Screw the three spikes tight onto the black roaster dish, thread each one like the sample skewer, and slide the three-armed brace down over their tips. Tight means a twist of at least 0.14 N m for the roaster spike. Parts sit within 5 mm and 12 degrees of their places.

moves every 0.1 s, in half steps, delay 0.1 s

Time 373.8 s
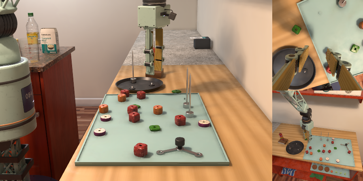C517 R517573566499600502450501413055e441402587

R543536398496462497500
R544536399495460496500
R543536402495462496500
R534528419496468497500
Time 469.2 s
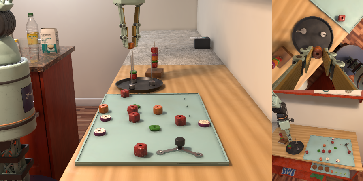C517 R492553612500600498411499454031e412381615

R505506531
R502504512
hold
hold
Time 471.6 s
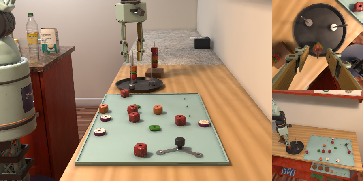C517 R494569621501600500413501451054e427389619

R496398484501482502500
R489430449499482503500
R485468413499484503500
R481498392501486502500
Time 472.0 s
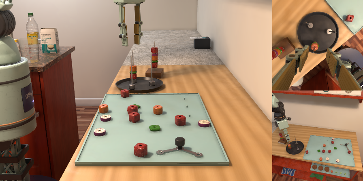C517 R492551614501600500420501440054e411381616

R479508389499486503500
R479512389498486501500
R479516389496486502500
R477522390496486502500
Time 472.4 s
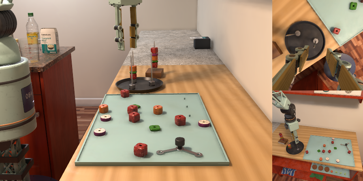C517 R488552591501600502427502432054e409380605

R479528393496486500500
R479534393494486501500
R477536394494484501500
R479542398494484501500
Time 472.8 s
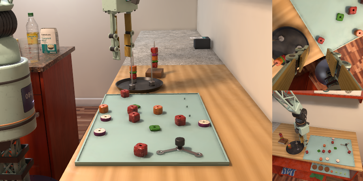C517 R484558569500600502434502425054e411382593

R478544396496486500500
R479546398496486500500
R481546397496486500500
R479546398494486501500
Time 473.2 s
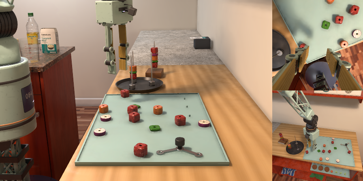C517 R480567548500600502443502418054e416387580

R479546398494486501500
R479548398496486500500
R479546398496484500500
R479546398496484500500
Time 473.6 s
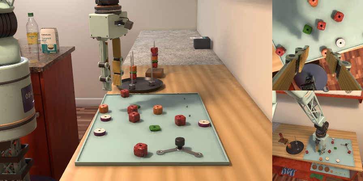C517 R476576527500600502452502412054e419394565

R480544404494486501500
R486536419494490501500
R489526442496492500500
R495514469
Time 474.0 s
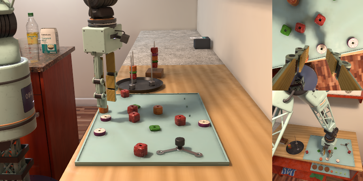C517 R472584508500600502460502408054e421402551

hold
hold
hold
R498504501497488499500
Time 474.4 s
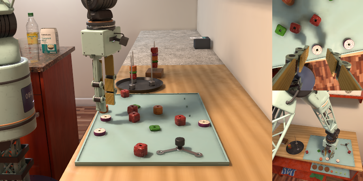C517 R472586506500600501462501408054e422403548

R496506502498476501500
R496510505500474500500
R497514504500482500500
R499528503500490500500
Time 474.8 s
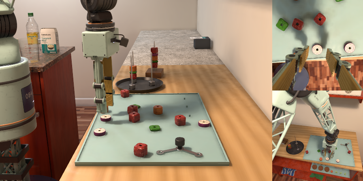C517 R471587507500600500475500403054e422403548

R500540500
R500544500
R498534501
R500518500
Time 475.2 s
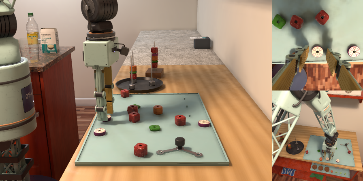C517 R471595507500600500478500402054e426408545

R500508500
hold
R500500500499500498480
hold
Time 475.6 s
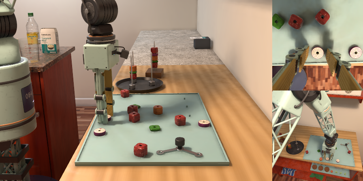C517 R471596507500600500478500402054e427409544

R500500500500500500500
hold
hold
hold
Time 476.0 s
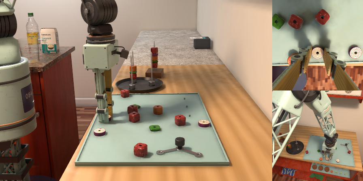C517 R471596507500600500478500402036e427409544

R500500500500500500497
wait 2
R498476501
R501450506
R504426525
R511420546
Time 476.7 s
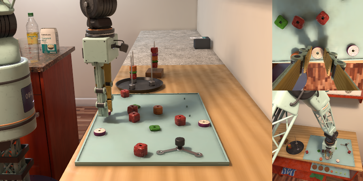C517 R471590508500600500478500402036e424406547

R514424568
R517434582
R518444588
R518444593
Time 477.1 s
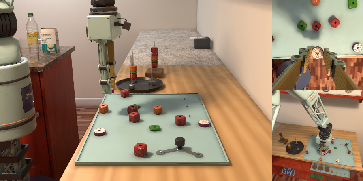C517 R474575522501600499478499402036e418395561

R519444590
R519446590
R518448593
R518448593
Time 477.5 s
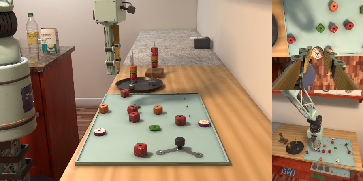C517 R478563541500600498478498402036e413387576

R521452595
R521460598
R521472602
R522482604
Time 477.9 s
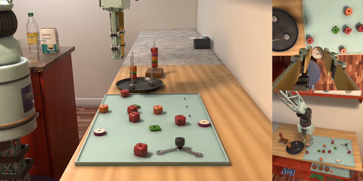C517 R482553561500600498478498402036e408382589

R523492606
R523502606
R521508607
R521510607
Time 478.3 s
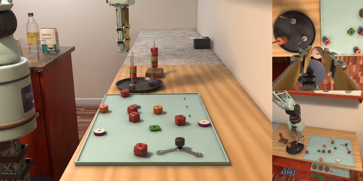C517 R486552583500600498478498402036e408380600

R521510607
R523512606
R523512606
R521510602
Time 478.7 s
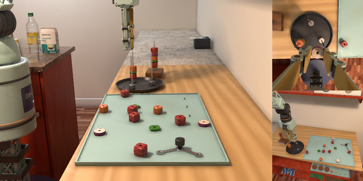C517 R490554605500600498478498402036e412381610

R518508584
R513506559
R507504530
hold
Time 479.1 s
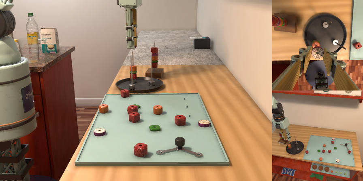C517 R494555620500600498478498402036e415382618

hold
hold
R501516502
R501530502
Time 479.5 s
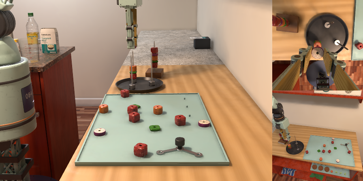C517 R494555621500600500478500402036e415383618

R500544500
R500550500
R500564500
R500572500
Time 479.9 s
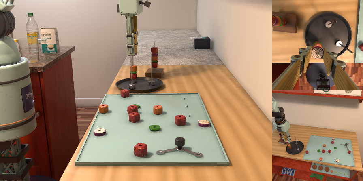C517 R494565621500600500478500402036e421386618

R500558500
R500536500499500498518
R500516500
hold
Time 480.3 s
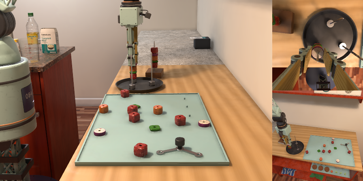C517 R494576621499600500478500402036e431391619

hold
hold
hold
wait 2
R500474500500498500491
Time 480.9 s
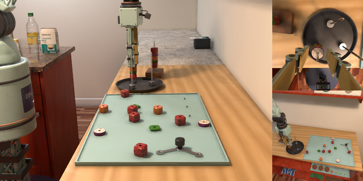C517 R494576621500600500478500402054e431392619

R500444500500496500500
R498410501500488500500
R499396498500480500500
R499390489501474502500
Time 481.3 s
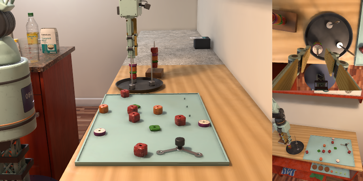C517 R494563621501600500484500401045e423387619

R495400473501472502500
R493434440501474502500
R486466406499476503500
R484490386499476503500
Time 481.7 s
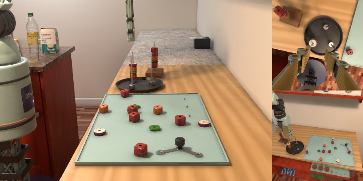C517 R492545612501600500503500400045e407379615

R482500385499476503500
R482514387498476501500
R484532390496474500500
R485556404496474500500
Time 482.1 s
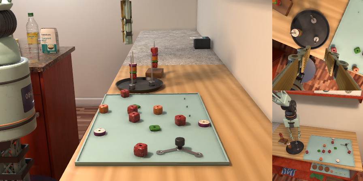C517 R489546589501600502521502402045e405378605

R486578419494472501500
R490598439494474501500
R493608458496476500500
R494610467496476500500
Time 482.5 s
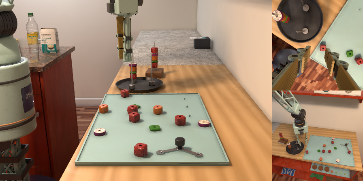C517 R486563574500600502540502408045e415384594

R494608467495478498500
R496588475496482497500
R497564481496486497500
R497534490
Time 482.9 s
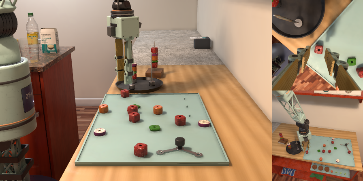C517 R485583568499600501553501415045e430394586

hold
hold
hold
R502518499500502500500
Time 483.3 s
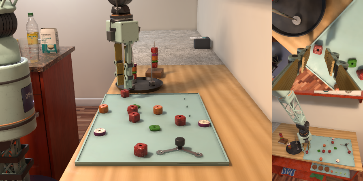C517 R485586567500600500554500416045e433397585

R502534499500504500500
R502542499500504500500
R498534501
R500520500
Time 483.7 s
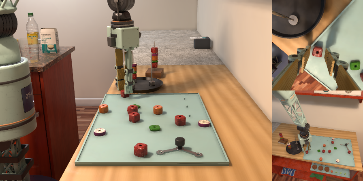C517 R485592567500600500553500415045e437400583

hold
hold
R500500500500500500481
hold
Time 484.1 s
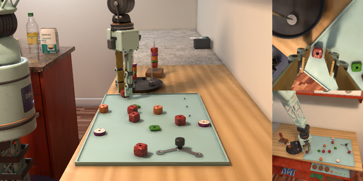C517 R485594567500600500552500415045e439402583

hold
hold
hold
hold
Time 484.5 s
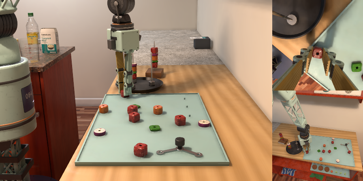C517 R485594567500600500553500415029e439402583

hold
R500500500500500500497
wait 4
R500474500500504500500
R498444501500508500500
R499410507500514500500
R503396514500520500500
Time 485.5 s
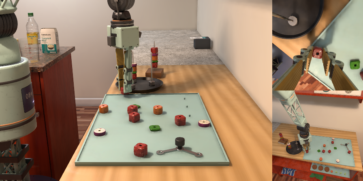C517 R485588567500600500550500413029e435398584

R505392527501522502500
R506394540501524502500
R510402556501524502500
R512412569501526502500
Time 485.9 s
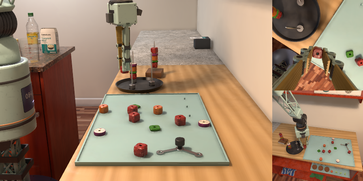C517 R486567572501600500536499407029e419386593

R516430585501526502500
R517450600501526502500
R517474609503526501500
R519494612504524503500
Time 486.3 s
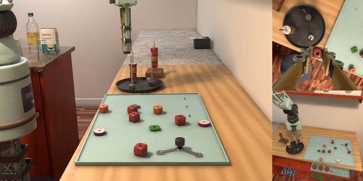C517 R489551589501600498518498402029e409380604

R520510614505524502500
R518514610504522500500
R512514591504518500500
R511510567504512500500
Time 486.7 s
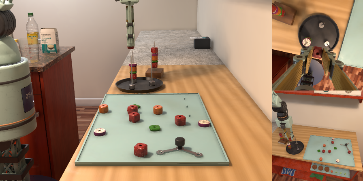C517 R492551612500600498500498400029e412381615

R505506536506506499500
hold
hold
hold
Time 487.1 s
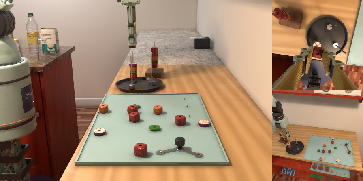C517 R494553621500600499495499400029e413382619

R501514502
R501528502
R501542502
R500544500
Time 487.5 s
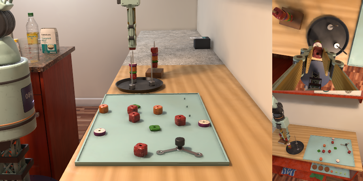C517 R494555621500600500495500400029e415383618

R500552500
R500558500
R500550500
R498532501499500498517
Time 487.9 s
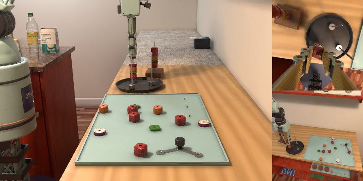C517 R494566621500600500495500400029e424387618

R498514501
hold
R502500499500500500500
hold
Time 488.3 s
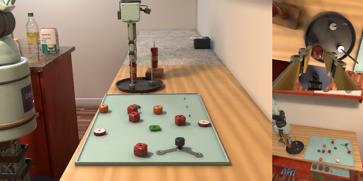C517 R494571621500600500495500400044e427389619

R500500500
hold
hold
hold
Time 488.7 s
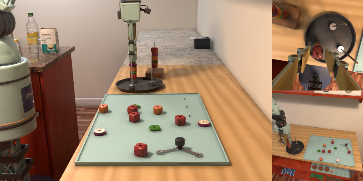C517 R494571621500600500495500400046e427389619

R500474500
R500442500500496500500
R500410500500488500500
R500400496500480500500
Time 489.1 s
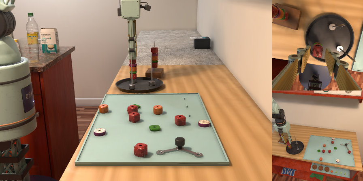C517 R494565621500600500496500400046e422386618

R501414468501472502500
R500440436501468502500
R502480406499472503500
R500508394499476503500
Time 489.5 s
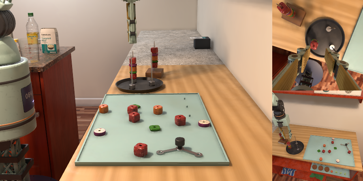C517 R494548614501600500514500401046e409380615

R500524386498476501500
R499528385498476501500
R498530386496476500500
R499536387496476500500
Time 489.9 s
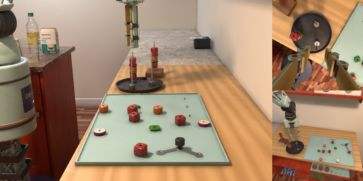C517 R494551592500600502532502405046e412382604

R498542390496476500500
R499546392496476500500
R500552394496476500500
R501556395495476498500
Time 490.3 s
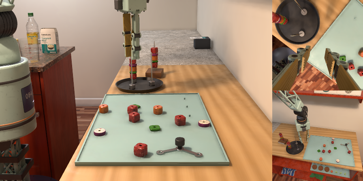C517 R494558569500600502548502412046e419386592

R499556396495476498500
R499556396495476498500
R499556396495476498500
R499558396495476498500
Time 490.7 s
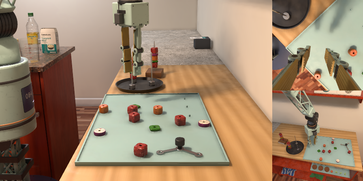C517 R494570548500600502563502422046e426394577

R499556396495476498500
R499556401496476500500
R500546419496480500500
R497534440495486498500
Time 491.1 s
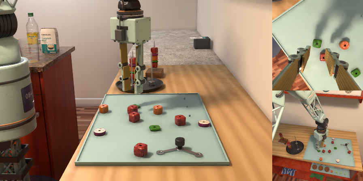C517 R494581527499600502575502434046e432403562

R498518467
hold
hold
hold
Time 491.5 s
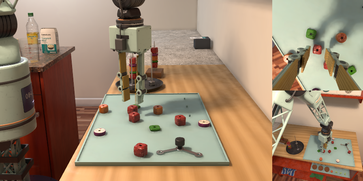C517 R494586519500600501579501439046e434407557

R498520501
R499540503
R501550502
R500542500
